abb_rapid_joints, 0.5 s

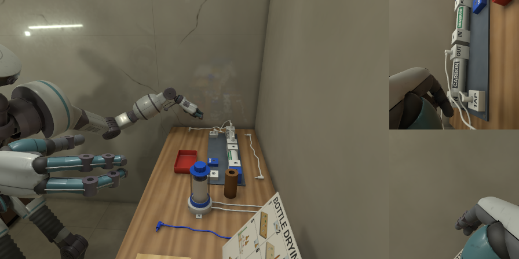R joints 75 34 -4 129 56 -77 96, 686 -140 511, 32 93 -21, 95 -32 1, 119, tips 21 -14 152, 30 130 154, 6 130 155. L joints 11 50 57 92 64 -64 -73, 486 926 129, 30 61 -73, -92 40 -5, 13, tips 24 -35 134, 26 -82 135, 9 -54 93. Torso joints 414. Base. Camera 984 -397 724, -33 84 -44, 93 37 -1
T_ROB_R: MoveAbsJ [74.6,33.5,-4.3,129.1,55.7,-76.7,95.8], vmax, fine, tool0;
T_ROB_R: g_MoveTo 119.0;
T_ROB_R: Set_thumb [21.3,-13.6,151.9];
T_ROB_R: Set_index [29.9,129.6,153.6];
T_ROB_R: Set_middle [5.7,130.3,154.5];
T_ROB_L: MoveAbsJ [11.5,49.6,57.3,92.0,64.3,-64.2,-72.8], vmax, fine, tool0;
T_ROB_L: g_MoveTo 12.9;
T_ROB_L: Set_thumb [24.0,-34.6,133.6];
T_ROB_L: Set_index [25.8,-81.9,135.0];
T_ROB_L: Set_middle [8.6,-54.1,92.6];
Set_torso [413.8];
Set_base [0.0,0.0,0.0];

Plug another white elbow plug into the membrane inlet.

T_ROB_R: MoveAbsJ [74.8,33.5,-4.4,129.0,55.6,-76.8,95.8], vmax, fine, tool0;
T_ROB_L: MoveAbsJ [7.9,49.3,65.8,89.6,53.6,-74.2,-52.3], vmax, fine, tool0;
T_ROB_L: Set_thumb [24.1,-34.6,133.6];
T_ROB_L: Set_middle [8.6,-54.1,92.7];
Set_base [-0.1,0.0,0.0];
